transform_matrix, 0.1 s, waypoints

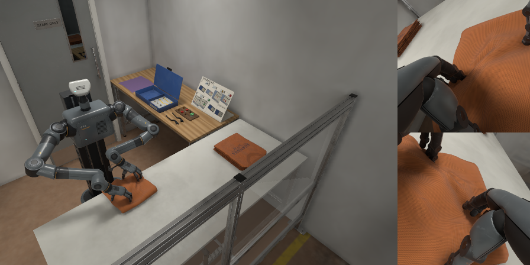R 555 -75 821, -2 1 -100, 49 87 -1, 96, tips 17 -10 123, 29 106 123, 6 104 124, -18 105 121. L 449 63 825, -1 0 -100, -69 -72 1, 96, tips 17 12 122, 28 -96 126, 6 -107 125, -18 -107 121. Base. Camera 1685 -452 2195, -59 54 -60, 66 75 2
right matrix: -0.874 0.486 -0.023 0.555 0.486 0.874 0.006 -0.075 0.023 -0.006 -1.000 0.821; gripper: 0.096; thumb: 0.017 -0.010 0.123; index: 0.029 0.106 0.123; middle: 0.006 0.104 0.124; ring: -0.018 0.105 0.121
left matrix: 0.721 -0.693 -0.012 0.449 -0.693 -0.721 0.003 0.063 -0.010 0.006 -1.000 0.825; gripper: 0.096; thumb: 0.017 0.012 0.122; index: 0.028 -0.096 0.126; middle: 0.006 -0.107 0.125; ring: -0.018 -0.107 0.121
base: 0.000 0.000 0.000

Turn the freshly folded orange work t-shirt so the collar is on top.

right matrix: -0.876 0.482 -0.017 0.555 0.482 0.876 -0.001 -0.076 0.015 -0.009 -1.000 0.818; gripper: 0.095; index: 0.029 0.110 0.121; middle: 0.006 0.103 0.125
left matrix: 0.719 -0.695 -0.011 0.449 -0.695 -0.719 -0.005 0.063 -0.004 0.011 -1.000 0.825; index: 0.028 -0.096 0.125; middle: 0.006 -0.106 0.124
